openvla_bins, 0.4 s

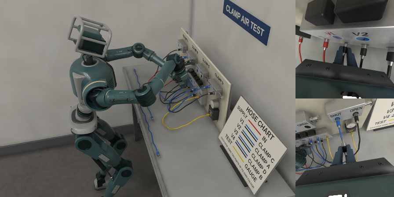R 248 -81 1713, 53 62 58, 23 56 -80, 14. L 272 -115 2135, 40 24 88, 20 92 -34, 13. Base. Camera 1228, -4 -82 -58

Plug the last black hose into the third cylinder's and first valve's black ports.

128 128 128 128 128 128 1 131 127 129 128 128 128 1 128 128 128
